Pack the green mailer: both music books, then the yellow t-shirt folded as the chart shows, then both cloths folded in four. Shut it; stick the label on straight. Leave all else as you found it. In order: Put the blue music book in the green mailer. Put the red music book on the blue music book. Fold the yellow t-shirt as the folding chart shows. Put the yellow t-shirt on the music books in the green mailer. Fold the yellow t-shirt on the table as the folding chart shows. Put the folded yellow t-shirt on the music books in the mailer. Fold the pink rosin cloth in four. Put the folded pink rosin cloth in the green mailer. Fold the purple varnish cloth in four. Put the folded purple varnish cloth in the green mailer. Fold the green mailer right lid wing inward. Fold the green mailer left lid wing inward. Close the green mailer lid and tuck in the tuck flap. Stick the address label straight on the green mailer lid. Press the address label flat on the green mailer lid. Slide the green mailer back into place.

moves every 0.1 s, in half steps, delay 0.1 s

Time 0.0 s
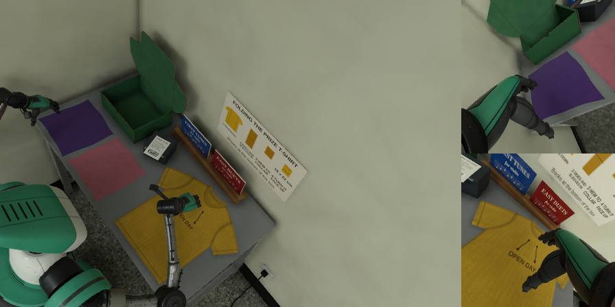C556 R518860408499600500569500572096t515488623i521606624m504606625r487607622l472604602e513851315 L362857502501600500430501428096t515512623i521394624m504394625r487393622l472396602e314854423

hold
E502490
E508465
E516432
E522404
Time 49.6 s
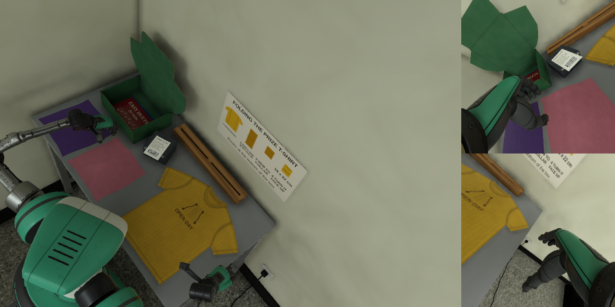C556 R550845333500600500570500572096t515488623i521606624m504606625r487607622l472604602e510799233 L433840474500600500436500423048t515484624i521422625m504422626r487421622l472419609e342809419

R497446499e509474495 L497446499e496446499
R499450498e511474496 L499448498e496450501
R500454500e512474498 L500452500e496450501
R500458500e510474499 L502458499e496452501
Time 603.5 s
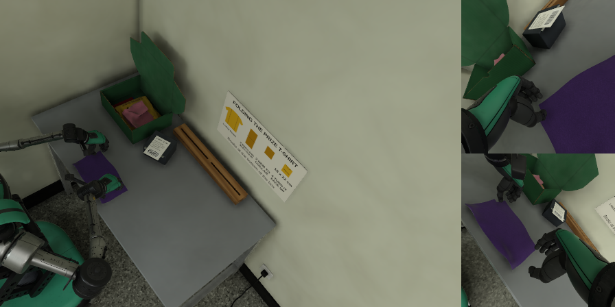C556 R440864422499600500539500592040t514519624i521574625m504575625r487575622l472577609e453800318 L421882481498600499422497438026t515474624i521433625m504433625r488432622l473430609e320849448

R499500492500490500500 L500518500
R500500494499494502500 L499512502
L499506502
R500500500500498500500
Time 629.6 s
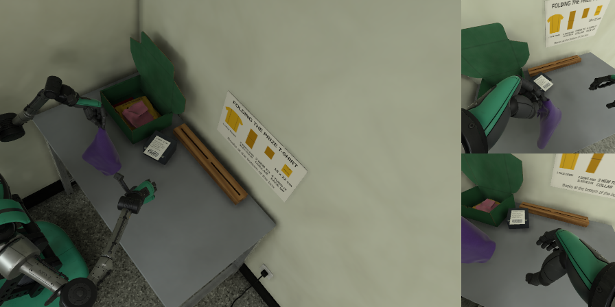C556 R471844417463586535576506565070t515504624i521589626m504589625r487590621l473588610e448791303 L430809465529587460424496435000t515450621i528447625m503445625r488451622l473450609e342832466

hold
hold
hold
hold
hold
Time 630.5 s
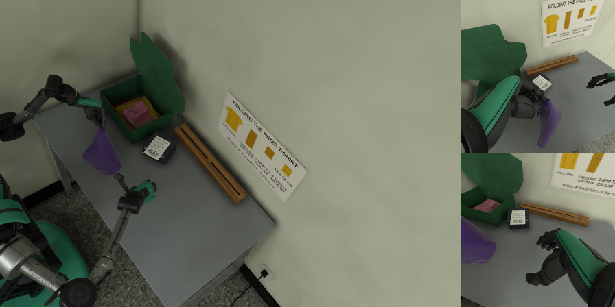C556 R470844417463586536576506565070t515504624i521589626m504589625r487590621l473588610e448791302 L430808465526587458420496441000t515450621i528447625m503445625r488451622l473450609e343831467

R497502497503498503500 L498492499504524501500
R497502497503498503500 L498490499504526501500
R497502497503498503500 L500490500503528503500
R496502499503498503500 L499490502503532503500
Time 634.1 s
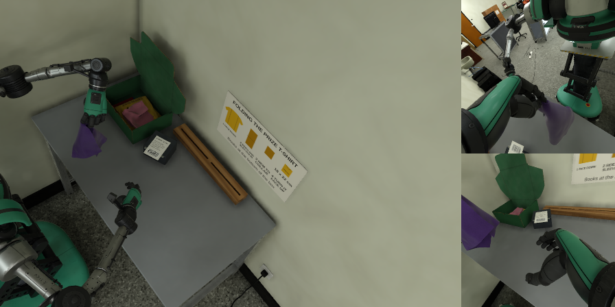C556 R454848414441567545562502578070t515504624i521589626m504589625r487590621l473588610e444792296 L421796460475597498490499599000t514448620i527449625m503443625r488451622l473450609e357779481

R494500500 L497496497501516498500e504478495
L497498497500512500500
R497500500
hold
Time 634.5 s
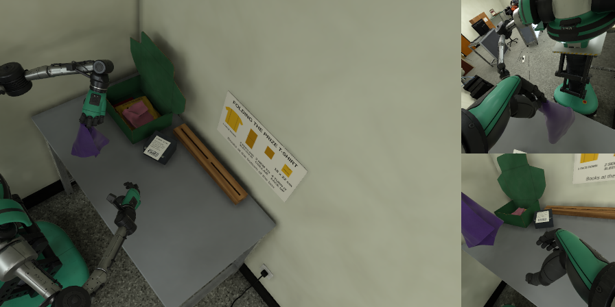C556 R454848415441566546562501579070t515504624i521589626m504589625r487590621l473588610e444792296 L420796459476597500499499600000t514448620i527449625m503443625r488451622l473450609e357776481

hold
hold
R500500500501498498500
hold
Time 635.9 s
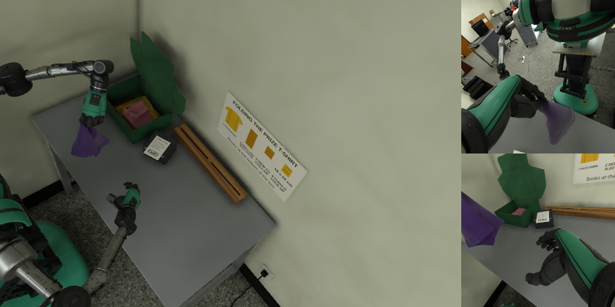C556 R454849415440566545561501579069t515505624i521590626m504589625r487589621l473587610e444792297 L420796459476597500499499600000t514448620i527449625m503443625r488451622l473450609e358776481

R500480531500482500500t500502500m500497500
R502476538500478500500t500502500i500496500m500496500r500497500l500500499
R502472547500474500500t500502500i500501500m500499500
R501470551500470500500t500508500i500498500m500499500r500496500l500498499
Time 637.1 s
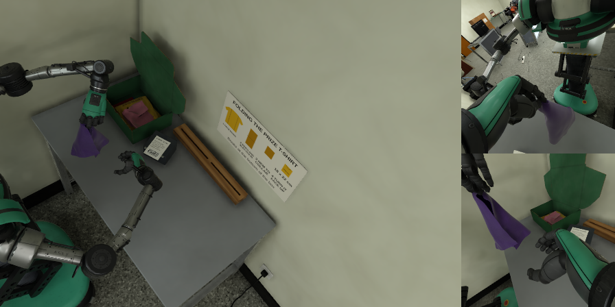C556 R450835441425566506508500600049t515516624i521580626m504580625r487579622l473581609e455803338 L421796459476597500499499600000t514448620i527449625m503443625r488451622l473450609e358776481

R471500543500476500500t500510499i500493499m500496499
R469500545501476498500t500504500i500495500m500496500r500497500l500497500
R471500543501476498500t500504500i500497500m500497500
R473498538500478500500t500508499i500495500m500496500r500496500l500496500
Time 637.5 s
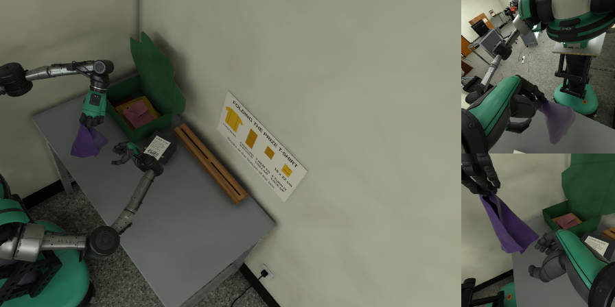C556 R444835449425566493490500600038t515522624i521575625m504575625r487576622l473578609e454804353 L420796459476597500499499600000t514448620i527449625m503443625r488451622l473450609e358776481

R480498530500484500500t500498500i500499500m501500500r500497500
R485500521500490500500t500504499i500496499m500498499r500498500l500498500
R491498511501494498500t500496501i500501500m500499500
hold
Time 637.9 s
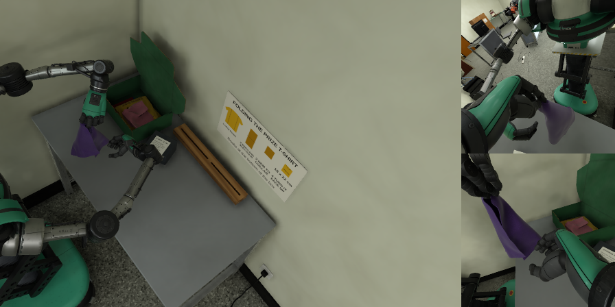C556 R440835455426566485479500598033t515524624i521571625m504573625r487573622l473575609e451804362 L420796459476597500499499600000t514448620i527449625m503443625r488451622l473450609e358776481

R500498500500500500500
hold
R500500500
hold
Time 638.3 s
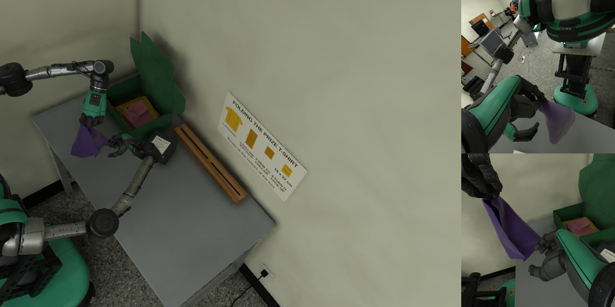C556 R440835455426566484479500598036t515522625i521573625m504573625r487573622l473575609e451803362 L420796459476597500499500600000t514448620i527449625m503443625r488451622l473450609e358776481

R498500499
R494502498
R487504497i500499500
R479506497e503500487
R474506496
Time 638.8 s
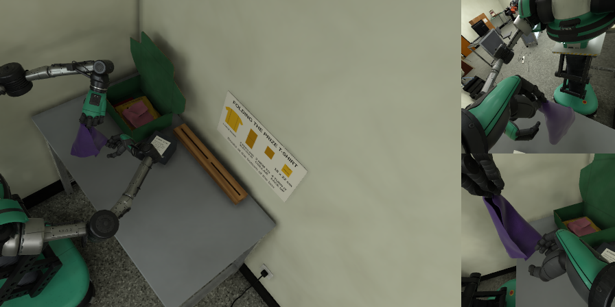C556 R438836455426566484479500598036t515522625i521572625m504573625r487573622l473575609e452804360 L421796459476597500499500600000t514448620i527449625m503443625r488451622l473450609e358776481

R473506495
R474508494m500499500
R477508493
R478506492
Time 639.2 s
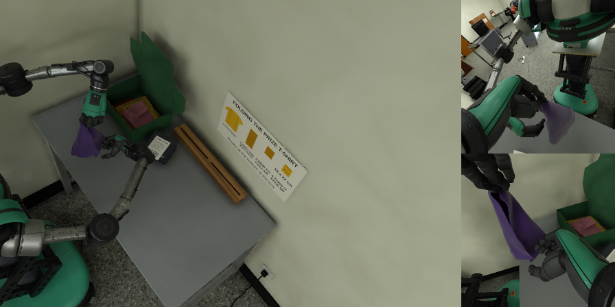C556 R432838453426566484479500598035t515522625i521572625m504572625r487573622l473575609e452805357 L420796459476597500499500600000t514448620i527449625m503443625r488451622l473450609e358776481

R479504490
R478504492r500499500l500499500
R481506492
R482504493
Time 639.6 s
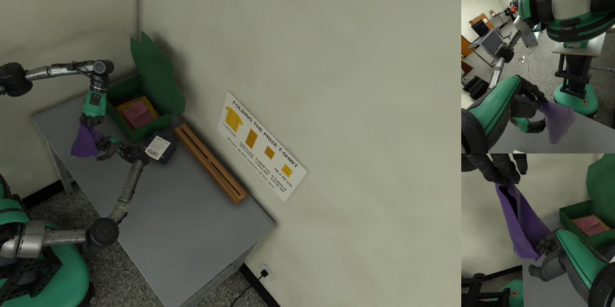C556 R428839451426566484479500598035t515522625i521572625m504572625r487572622l473574609e452807354 L420796459476597500499500600000t514448620i527449625m503443625r488451622l473450609e358776481

R487502494
R490502494
hold
R498500499
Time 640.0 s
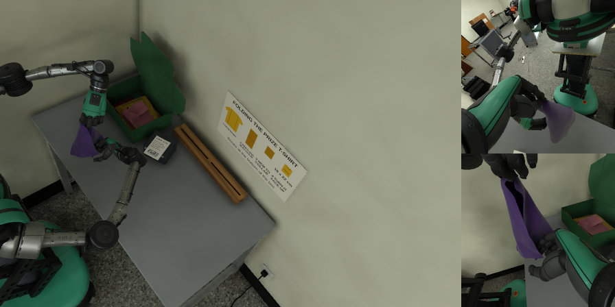C556 R426839450426566484479500598035t515522625i521572625m504572625r487572622l473574609e452807352 L420796459476597500499500600000t514448620i527449625m503443625r488451622l473450609e358776481

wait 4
Rt500503500i500498500m500498500r500498500l500497500
Rt500506500i500495500m500495500r500495500l500495500
hold
Rt500504499i500498500m500499500r500495500l500495500
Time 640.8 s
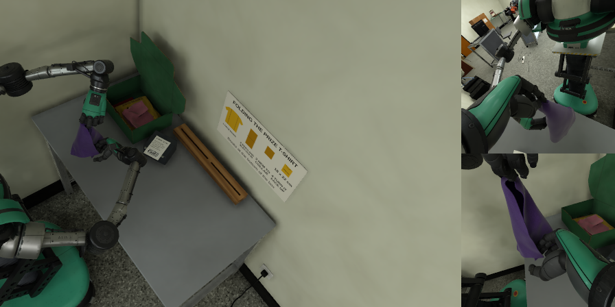C556 R426839450426566484479500598026t515526625i521568625m504568625r487568622l473570609e452807353 L420796459476597500499499600000t514448620i527449625m503443625r488451622l473450609e358776481

Rt501510498i500495499m500498500r500495500l500495500
Rt500504500i500496500m500496500l500497500
Ri500496500r500496500l500496500
Rt499500501i500497501m500495500
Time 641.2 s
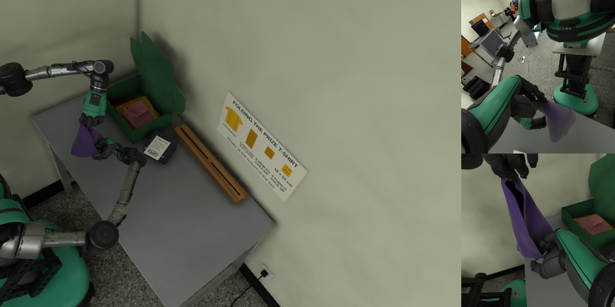C556 R426839450426566484479500598017t516532624i521563625m504564625r487563622l473565609e452807353 L420796459476597500499499600000t514448620i527449625m503443625r488451622l473450609e358776481

Rt500504499i500498500m500499500r500496500l500496500
Rt501515495i500492497m500496498r500496500l500496500
Rt500503500i500496500m500496500r500498500l500498500
Ri500497501r500495500l500496500
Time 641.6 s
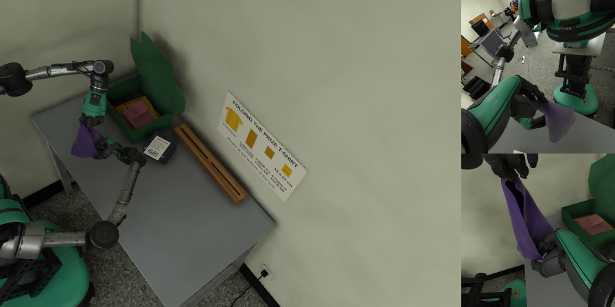C556 R426839450426566484479500598004t516540622i521558624m504561624r487559622l473561609e452807353 L420796459476597500499499600000t514448620i527449625m503443625r488451622l473450609e358776481

Rt499496502m500497501r500495500l500496500
Rt500501501i500495500m500496500r500495500l500496500
Rt500503501i500494500m500495500r500495500l500495500
Rt500503500i500494499m500495500r500495500l500495500
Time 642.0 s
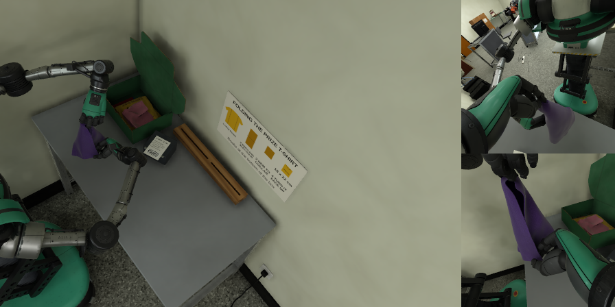C556 R426839450426566484479500598003t515537624i521555626m504556625r487554622l472556609e452807353 L420796459476597500499499600000t514448620i527449625m503443625r488451622l473450609e358776481

Rt500505500i500494499m500495500r500495500l500495500
Rt500507500i500493499m500495500r500496500l500495500
Rm500494500
Rt500508498i500494498m500498499
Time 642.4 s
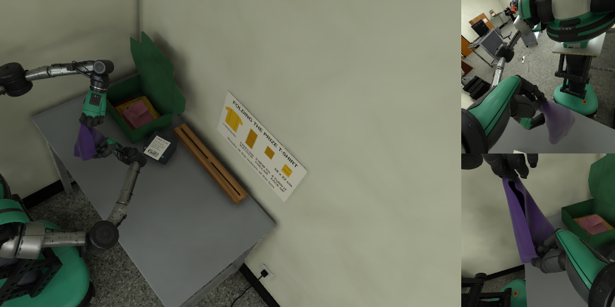C556 R426839450426566484479500598000t515538626i521553626m504552626r487548622l472550609e452807353 L420796459476597500499499600000t514448620i527449625m503443625r488451622l473450609e358776481

Rt502523491i499487495m501493496
Rt504535484i498481492m501490495
Rt505541480i497479490m501489494
Rt505540480
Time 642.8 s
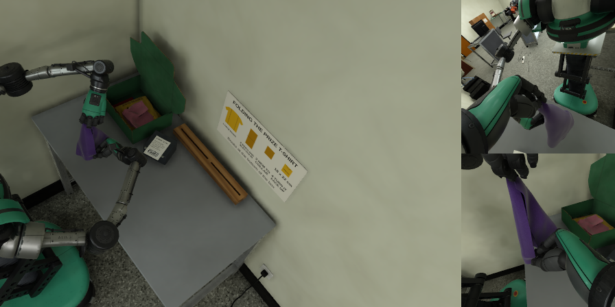C556 R426839450426566484479500598000t514538626i521550626m504549625r487547622l472549609e452807353 L420796459476597500499500600000t514448620i527449625m503443625r488451622l473450609e358776481

hold
hold
hold
hold
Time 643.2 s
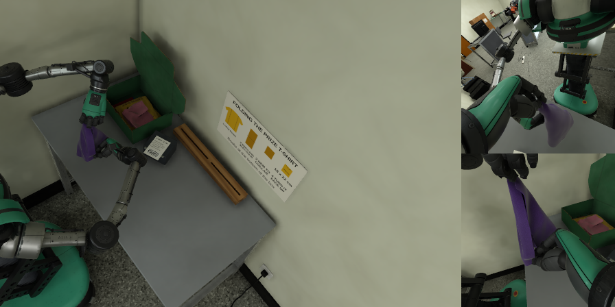C556 R426839450426566484479500598000t514539626i521551626m505549625r487547622l472549609e452807353 L420796459476597500499500600000t514448620i527449625m503443625r488451622l473450609e358776481

hold
hold
hold
hold
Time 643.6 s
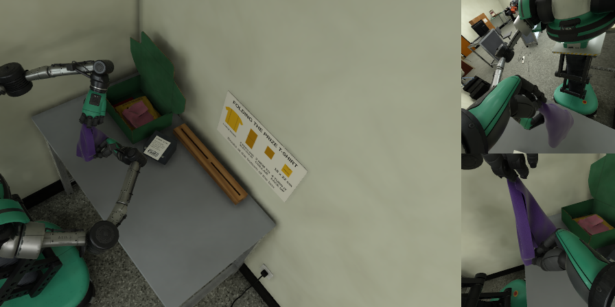C556 R426839450426566484479500598000t514539626i521551626m505549625r487547622l472549609e452807353 L420796459476597500499500600000t514448620i527449625m503443625r488451622l473450609e358776481

hold
hold
R500500497500502500500 L499500502500496500500e490494505
R501498496501504498500 L497502503501490498500e485494511
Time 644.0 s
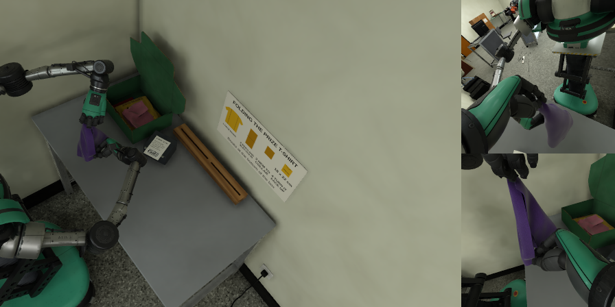C556 R426839450426566485479500598000t514539626i521551626m505549625r487547622l472549609e453807352 L420796459476597500498499600000t514448620i527449625m503443625r488451622l473450609e357776481

R502498494501506498500 L497502503501482498500e474490518
R502498494498506499500 L496504502500478497500
R504500493498508499500 L497506503498474499500
R504496493501510498500 L496506505498472499500
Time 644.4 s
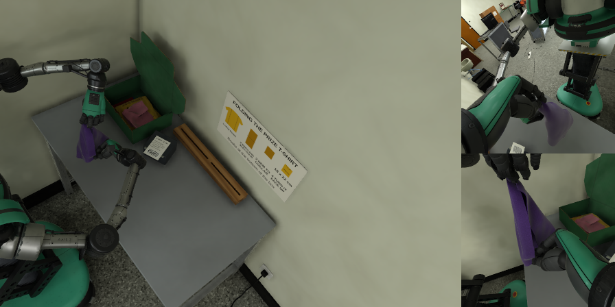C556 R427839449426567488484500599000t514540626i521551626m505549625r487547622l472549609e453807349 L420797460477597497483499599000t514448620i527449625m503443625r488451622l473450609e352776485

R505498491501510498500 L496508505500470497500
R506496490501510498500 L496508505500468497500
R506496490500512497500 L496508505500466497500
R506496490500512497500 L496508505501466498500
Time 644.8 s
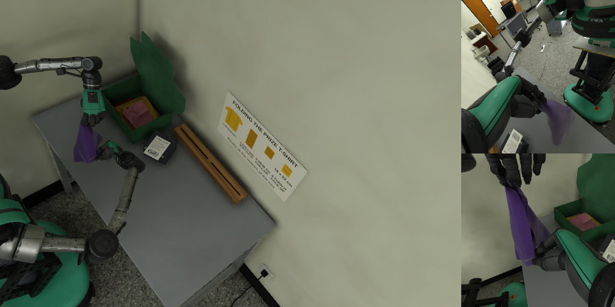C556 R428839448427568494492500600000t513540626i521550626m505549625r487547622l472549609e454807343 L419799461480598492461500592000t514448620i527449625m503444625r488451622l473450609e344778489

R506496490500512500500e504488474 L496510505501466498500
R506496490500512500500 L496510505501468498500
R508496488500512497500 L495510506501468498500
R508498488500512497500 L495510506503468497500
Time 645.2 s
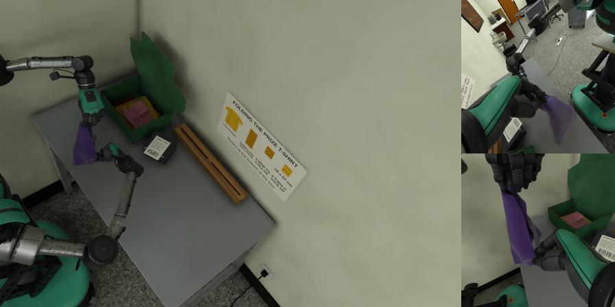C556 R429838446427568500500500600000t513540626i521550626m505549625r487547622l472549609e455804338 L419801462483598489441499580000t514448620i527449625m503444625r488451622l473450609e336779492

R510494488500514497500 L494512508501468496500
R512492486500516497500 L492514509503468497500
R513492485498516496500 L494514510503468497500
R515490486498518496500 L494512510503468497500
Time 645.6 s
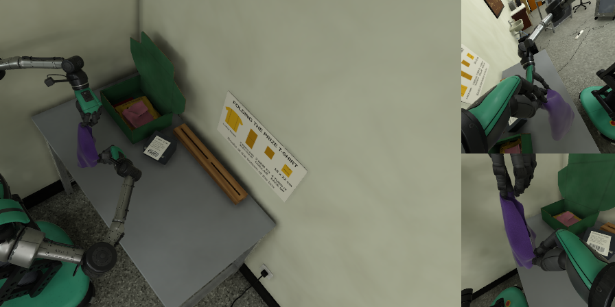C556 R432837443430571509513501599000t513540625i521550626m505549625r487547622l472549609e455802332 L418804464489598487422500562000t514447620i527449625m503444625r488451622l473450609e327781495

R515490486500518494500 L495514512503466497500
R513490488500518494500 L495516512503466497500
R513490488498516496500 L495516512503466497500
R513488488498518496500 L495516512503466497500
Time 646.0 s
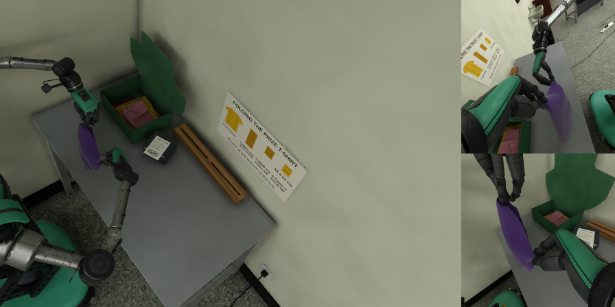C556 R435835441433573516524501597000t513540625i521550626m505549625r487547622l472549609e455799325 L417807466493599486410500544000t514447620i527449625m503444625r488451622l473450609e319781496

R513488490498518496500 L495516512504466498500
R513490490498518496500 L495516512504468498500
R496502502500496500500 L500500500500500500500
hold
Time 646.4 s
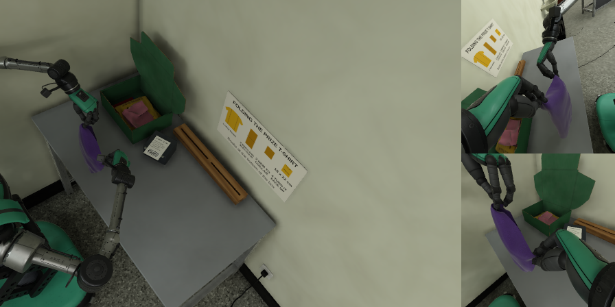C556 R437834440436574521532501595000t513540625i521550626m505549625r487547622l472549609e455797322 L417809466495599487407500536000t514447620i527449625m503444625r488451622l473450609e317781496

hold
hold
hold
hold
